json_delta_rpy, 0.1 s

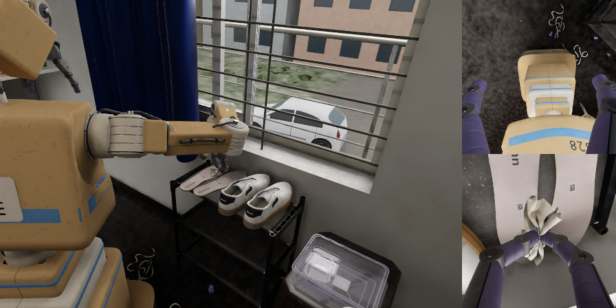R 482 -502 605, 30 -6 -95, 78 59 21, 0, tips 0 -8 147, 0 8 148. L 405 55 962, 0 0 -100, 0 -100 0, 126, tips 0 75 146, 0 -74 147. Base. Camera -588 -486 1268, 87 -5 -48, -4 -100 3

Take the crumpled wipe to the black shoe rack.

{"right": {"position": {"x": -1.2, "y": -6.0, "z": -1.8}, "rotation": {"roll": 2.9, "pitch": 1.0, "yaw": -8.6}}}
